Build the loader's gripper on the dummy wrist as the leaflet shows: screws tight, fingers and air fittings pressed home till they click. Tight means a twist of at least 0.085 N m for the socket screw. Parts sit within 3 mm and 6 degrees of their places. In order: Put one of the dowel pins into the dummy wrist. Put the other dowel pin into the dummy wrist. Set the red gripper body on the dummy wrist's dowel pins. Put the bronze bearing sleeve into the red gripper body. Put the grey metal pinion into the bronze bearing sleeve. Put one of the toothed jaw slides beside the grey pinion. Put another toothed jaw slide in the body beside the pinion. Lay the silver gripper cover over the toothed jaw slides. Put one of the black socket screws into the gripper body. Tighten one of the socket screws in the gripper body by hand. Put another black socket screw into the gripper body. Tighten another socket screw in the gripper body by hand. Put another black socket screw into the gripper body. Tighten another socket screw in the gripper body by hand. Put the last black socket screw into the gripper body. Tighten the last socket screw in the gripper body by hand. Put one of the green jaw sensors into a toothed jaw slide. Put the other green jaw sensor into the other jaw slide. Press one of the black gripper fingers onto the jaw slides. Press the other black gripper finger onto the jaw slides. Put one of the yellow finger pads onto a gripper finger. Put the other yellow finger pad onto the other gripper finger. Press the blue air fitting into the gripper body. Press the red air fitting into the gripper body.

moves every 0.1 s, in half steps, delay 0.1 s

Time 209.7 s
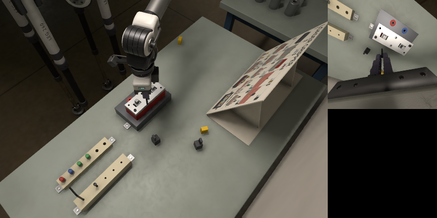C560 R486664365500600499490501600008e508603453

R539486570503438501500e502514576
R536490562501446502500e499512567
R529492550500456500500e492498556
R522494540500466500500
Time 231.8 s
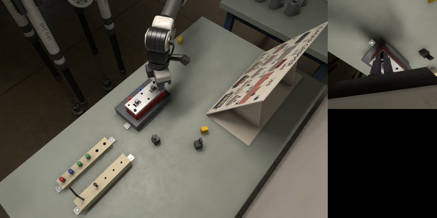C560 R495683381500600499507499400008e511629470

R499500503502616499500
R498500501502616499500e502512499
R498500501502616499500
R498500501501616502500
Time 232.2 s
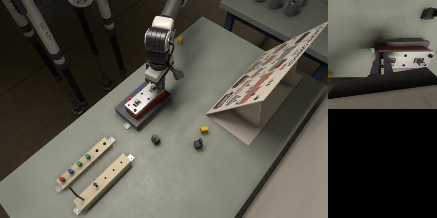C560 R495683381500600499434500425008e512630470

R498500501501616502500
R498500501501600502500
R498500501500580500500e500510500
R498498501500548500500
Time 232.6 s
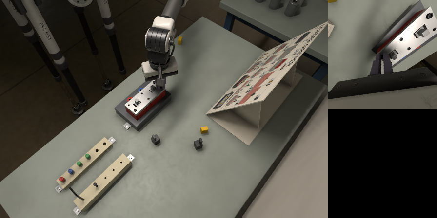C560 R495683381500600500402500479008e512631470

hold
hold
hold
R498498501500502500510
R498498501500502500506
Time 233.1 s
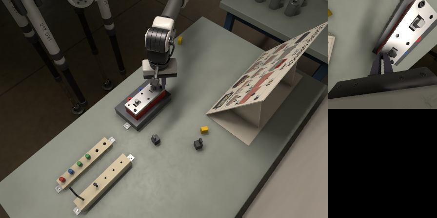C560 R495683381500600499400500493008e512632470

hold
R500500500
R500502500501490502500
R500502500501468502500
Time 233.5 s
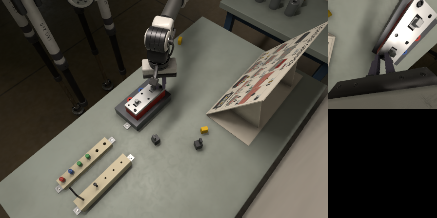C560 R495683382500600499400500494014e512632470

R500500500500440500500
R500498500499412498500
R500500500500394500500
R500500500500386500500
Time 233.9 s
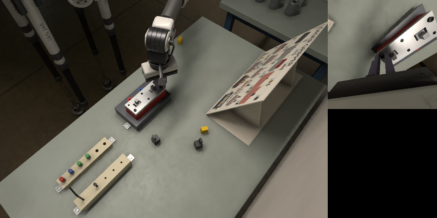C560 R495683381500600499409500458014e512631470

R502500499500386500500
R500498500500386500500
R500500500500386500500e500498500
R500500500500384500500
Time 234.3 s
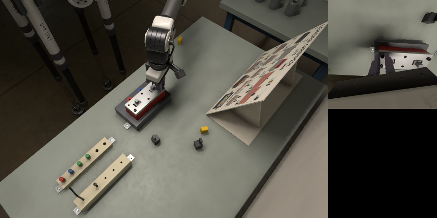C560 R495683381500600500466500406014e511629470

R500500500500384500500
R500500500500384500500
R501500502500386500500
R500500500500386500500
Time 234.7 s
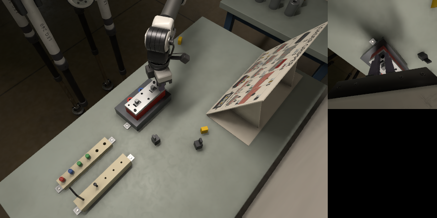C560 R495683381500600500553500415014e511627470

R500500500500386500500
R500500500500384500500
R500500500500384500500e499492503
R500500500500386500500
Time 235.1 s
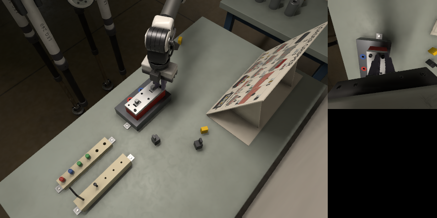C560 R495683382500600500595500469014e511625470

R500500500500386500500
R500500500500386500500
R500500500500384500500
R500500500500384500500e499492498
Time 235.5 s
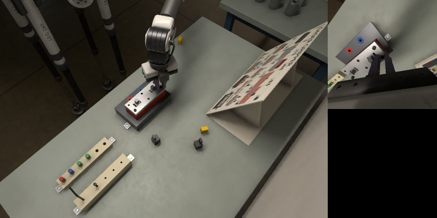C560 R495683381500600500589500546014e511622470

R500500500500386500500
R500500500500386500500
R500500500502386499500
R500498500502384499500
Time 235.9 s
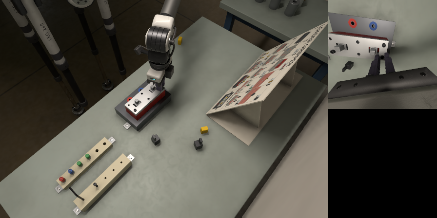C560 R495683382499600500519501598014e510619470

R500500500500392500500
R501500502500410500500
R501500502500438500500
R500500500500468500500
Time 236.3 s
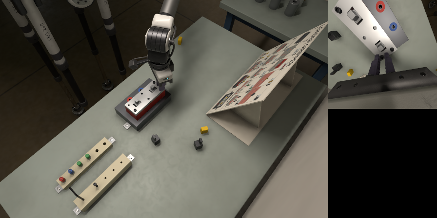C560 R495683382500600500452500588014e510615470

hold
hold
R500500500500500500486
hold
hold
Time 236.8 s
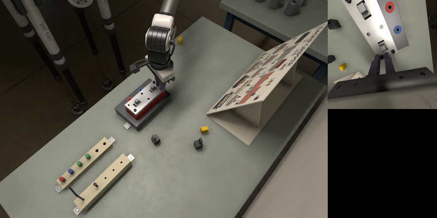C560 R495683382500600500444500583014e510615470

hold
R498500501
hold
R498500501500510500500
R498500501500532500500
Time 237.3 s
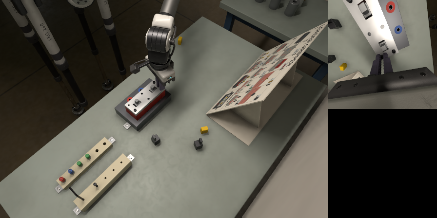C560 R495683381500600500444500583008e510615470

R498500501500560500500
R498500501500588500500e503520501
R498500501500608500500
R498500501500616500500
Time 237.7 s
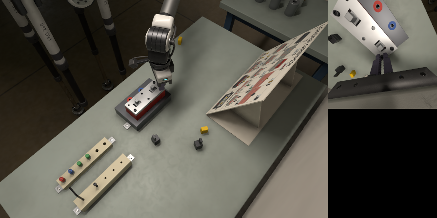C560 R495683381500600500487500599008e510618470

R498500501500616500500
R498500501500616500500
R498500501500618500500e503520501
R499498503500618500500
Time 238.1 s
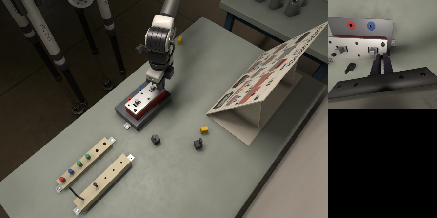C560 R495683381500600499554500584008e511620470

R499498503500616500500
R499498503501616502500
R499498503501616502500
R499498503500616500500e501516497
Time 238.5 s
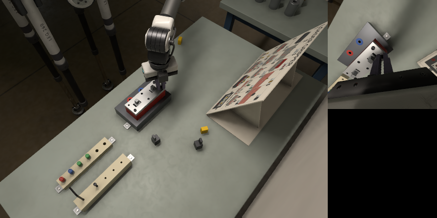C560 R495683381500600499598500519008e511624470

R499498503500616500500
R499498503500618500500
R499498503502618499500
R499498503502616499500
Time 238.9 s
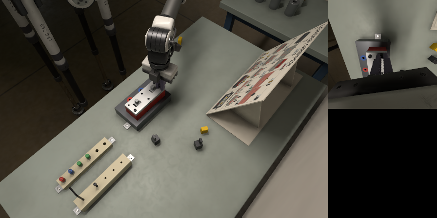C560 R495683381500600499576500435008e511627470

R499498503500616500500
R499498503500616500500e501516502
R499498503500618500500
R501498502500618500500
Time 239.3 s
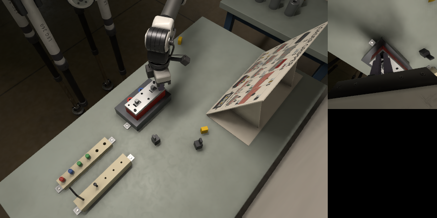C560 R495683381500600499517499401008e511628470

R501498502500616500500
R501498502500616500500
R500498500500616500500
R500498500500614500500e501514497
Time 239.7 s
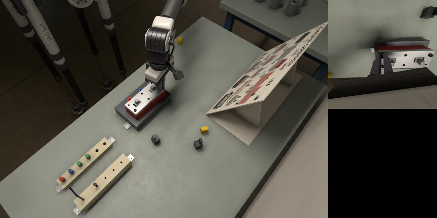C560 R495683381500600499432499427008e511630470

R500498500500606500500
R500498500500590500500
R500498500500564500500
R500498500500534500500
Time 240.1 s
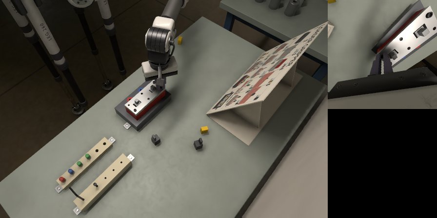C560 R495683381500600499402500480008e512632470

hold
hold
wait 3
R498496501
hold
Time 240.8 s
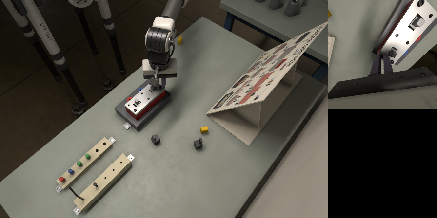C560 R495683381500600500400500495008e512632470

hold
R498496501500500500510
R498496501500500500506
hold
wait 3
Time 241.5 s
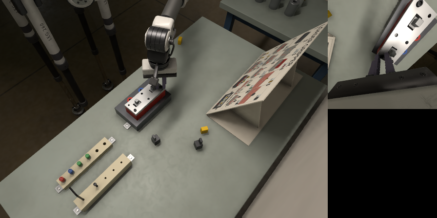C560 R495683382500600499400500495014e512632470

R502502499500490500500
R500500500500468500500
R500500500500440500500
R500500500500412500500
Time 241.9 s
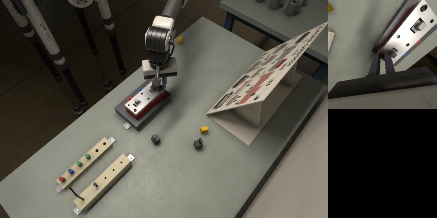C560 R495683382500600499402500481014e512632470

R500500500500394500500
R500500500502388499500
R500500500500386500500
R500498500500384500500e500498500
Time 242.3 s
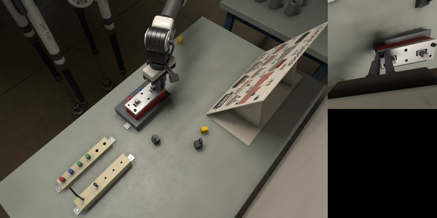C560 R495683382500600500439500421014e511630470

R500498500500384500500
R500500500500386500500
R500500500500386500500
R500500500500386500500
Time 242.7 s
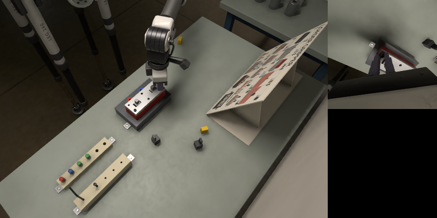C560 R495683382500600500514500401014e511629470

R500500500500384500500
R500500500500384500500
R500500500500386500500
R500498500500386500500
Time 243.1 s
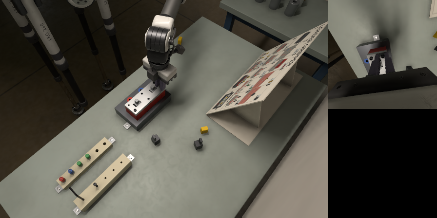C560 R495683382500600500581500442014e511626470

R500500500500386500500e499494503
R500500500500384500500
R500500500500384500500
R500498500499384498500
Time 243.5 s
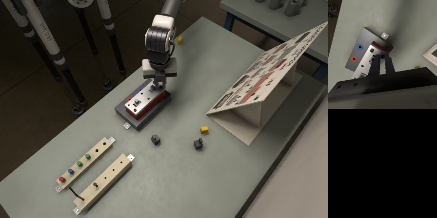C560 R495683381499600500596501527014e511623470

R500500500502386499500
R500500500500386500500
R502500499500386500500
R501498502500386500500e497488499
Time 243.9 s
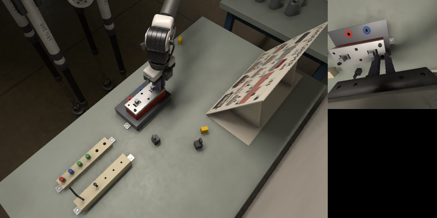C560 R495683381500600500556501583014e511620470

R500498500500386500500
R500500500500384500500
R500500500500392500500
R500500500502410499500
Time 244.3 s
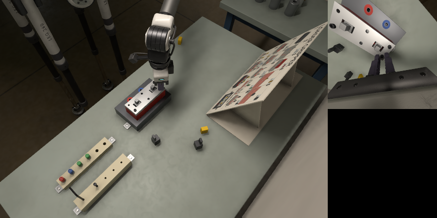C560 R495683382500600500472500596014e510616470

R500500500500436500500
R500500500500468500500
R501500502500490500500
hold
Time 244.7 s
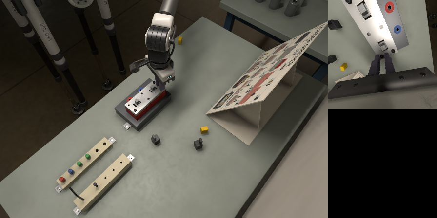C560 R495683382500600500445500584014e510614470

R500500500500500500486
hold
hold
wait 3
R498500501500510500500
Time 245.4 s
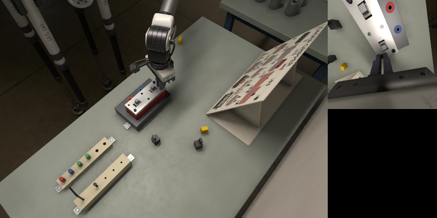C560 R495683381500600500445500584008e510614470

R498500501500532500500
R498500501500560500500
R498500501500590500500e504520502
R498500501500608500500
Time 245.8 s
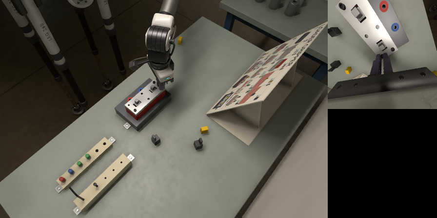C560 R495683381500600499470500595008e510616470

R498500501500616500500
R497500502500618500500
R497500502500618500500e503522501
R498500504501618502500
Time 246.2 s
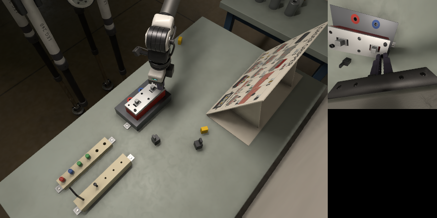C560 R495683381500600499547501588008e511620470

R498500504501618502500
R498500504501618502500
R498500504502618499500
R498500504502618499500
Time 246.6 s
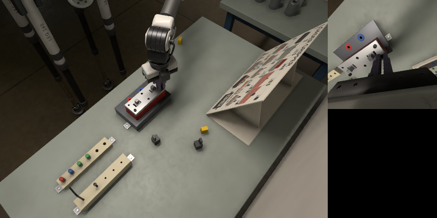C560 R495683381500600499596500527008e511623470

R498500504503618501500e503520501
R499500503501618502500
R499500503501618502500
R499500503501618502500
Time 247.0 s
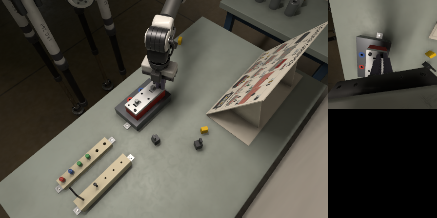C560 R495683381500600499591500457008e511626470

R499500503502618499500
R499500503502618499500
R499500503502618499500
R499500503501610502500e501514497
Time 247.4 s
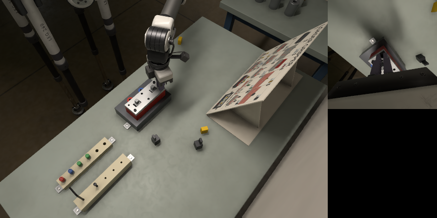C560 R495683381500600499522499402008e511628470

R499500503501590502500
R501500502500564500500
R501500502500534500500
hold
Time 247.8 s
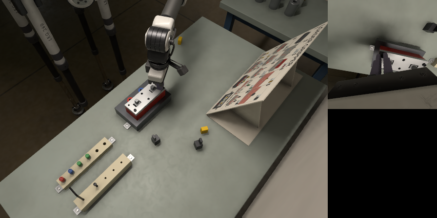C560 R495683381500600499466499406008e511630470

hold
R500500500500508500500
R500500500500514500500
R500500500500518500500
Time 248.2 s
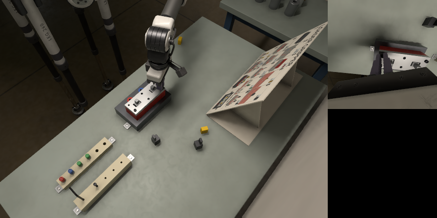C560 R495683381500600500461499408008e511630470

R501500502500520500500
R501500502500520500500
R500500500500520500500
R500500500500520500500
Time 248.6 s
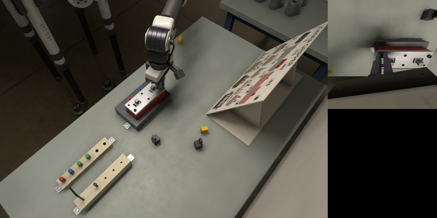C560 R495683381500600500450499413008e511630470

R500500500500520500500
R500500500500520500500
R500500500500520500500
R500500500500520500500
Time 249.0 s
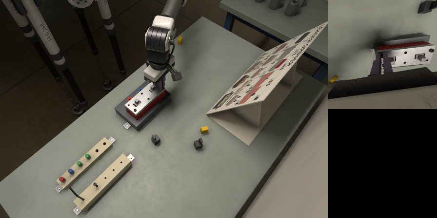C560 R495683381500600500439499421008e511630470

R500500500500520500500
R500500500500516500500
R500500500500512500500
R500500500500508500500
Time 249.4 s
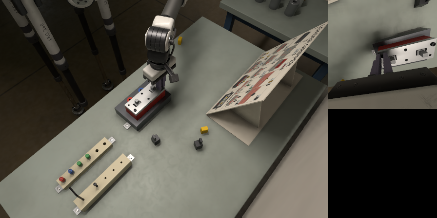C560 R495683381500600500429500430008e512630470

R500500500500508500500
R500500500500508500500
R500500500500508500500
R500500500500508500500
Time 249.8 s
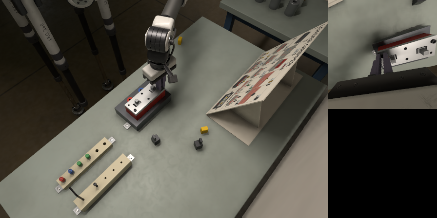C560 R495683381500600500426500433008e512630470

R500500500500498500500
hold
hold
hold
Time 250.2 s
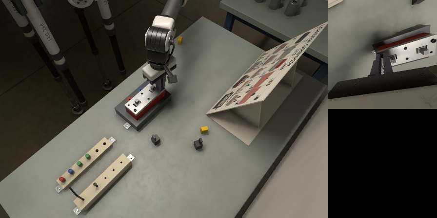C560 R495683381500600500426500433008e512630470

hold
R500500500500500500510
R500500500500500500507
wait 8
R500502500
hold
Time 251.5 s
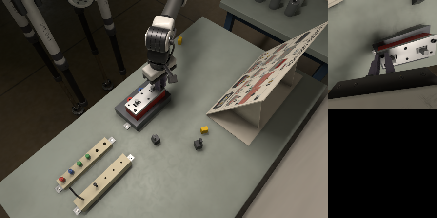C560 R495683381500600500426500433015e511630470

hold
hold
R500486500
R500470500500498500511
R498460497500496500500
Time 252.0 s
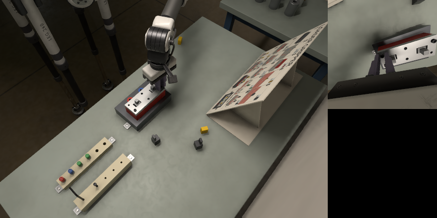C560 R495682381500600500426500433015e511630470

R494460490500492500500
R489468479500486500500
R483480468500478500500
R471494450502466499500
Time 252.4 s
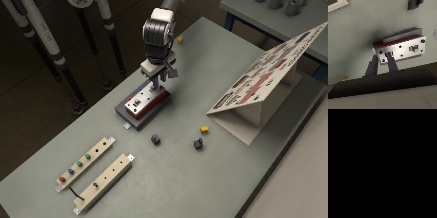C560 R493674379500600500431500428026e512625466

R462502434502452499500
R451506417500442500500
R447508410497434499500
R444510405499432498500
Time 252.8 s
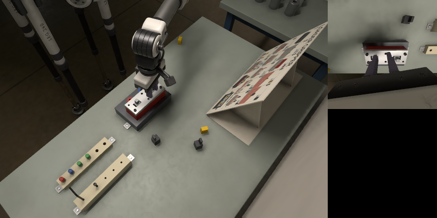C560 R485674365500600500459500409026e512622448

R446508404499430498500
R446508404500430500500
R444508405497430499500
R444510405497430499500
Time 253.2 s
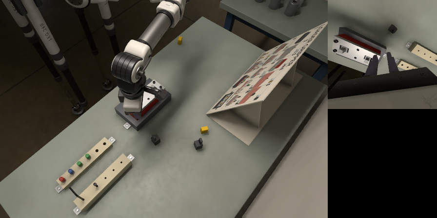C560 R474676346500600501507501400026e507620426

R446508404497430499500
R446508404499432498500
R446508404499432498500
R444508405497430499500
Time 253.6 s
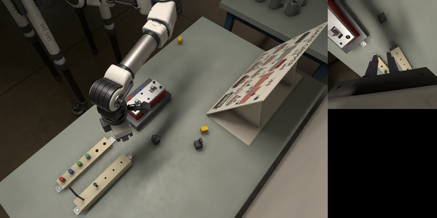C560 R462678326500600501552501415026e497619406

R446508404497430499500
R448508408497434499500
R450510411497436499500
R457508423497444499500
